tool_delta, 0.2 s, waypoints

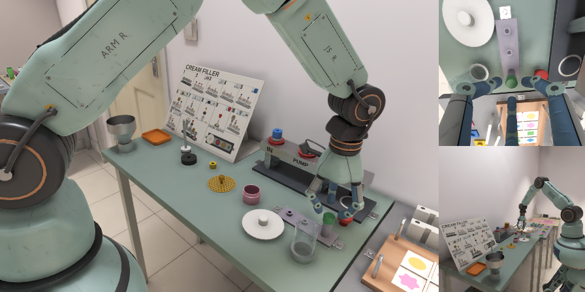R 252 424 492, 1 100 0, 99 -1 16, 39, tips 0 -28 146, 24 14 147, -23 13 147. Base. Camera 519, 0 48 88, 100 0 0

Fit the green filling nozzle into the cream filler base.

R499500510500500500501t500500500i500500500m500500500 B500500500
